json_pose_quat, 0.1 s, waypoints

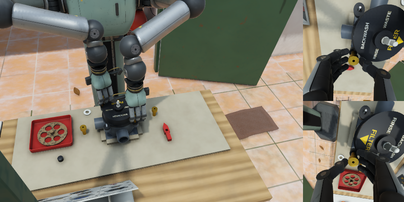R 433 -62 156, -1 -1 -100, 95 31 -1, 25, tips 0 -22 145, 23 17 146, 0 21 147, -23 17 146. L 552 56 156, -1 1 -100, -100 -5 1, 24, tips 0 22 145, 23 -20 147, 0 -20 147, -23 -19 147. Base. Camera 1189 -75 930, -65 20 -73, 25 97 4
{"right": {"position": [0.433, -0.062, 0.156], "rotation": [0.000, 0.588, 0.809, -0.005], "gripper": 0.025, "thumb": [0.000, -0.022, 0.145], "index": [0.023, 0.017, 0.146], "middle": [0.000, 0.021, 0.147], "ring": [-0.023, 0.017, 0.146]}, "left": {"position": [0.552, 0.056, 0.156], "rotation": [0.002, 0.724, -0.690, -0.006], "gripper": 0.024, "thumb": [0.000, 0.022, 0.145], "index": [0.023, -0.020, 0.147], "middle": [0.000, -0.020, 0.147], "ring": [-0.023, -0.019, 0.147]}, "base": [0.000, 0.000, 0.000]}

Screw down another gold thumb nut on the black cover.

{"right": {"position": [0.433, -0.062, 0.155], "rotation": [0.000, 0.556, 0.831, -0.005], "gripper": 0.033, "thumb": [0.000, -0.027, 0.145], "index": [0.023, 0.024, 0.146], "middle": [0.000, 0.026, 0.147], "ring": [-0.023, 0.024, 0.146]}, "left": {"position": [0.552, 0.057, 0.156], "rotation": [0.002, 0.697, -0.717, -0.007], "gripper": 0.007, "thumb": [0.000, 0.002, 0.136], "index": [0.023, -0.010, 0.143], "middle": [0.000, -0.009, 0.143], "ring": [-0.023, -0.010, 0.143]}, "base": [0.001, 0.000, 0.000]}
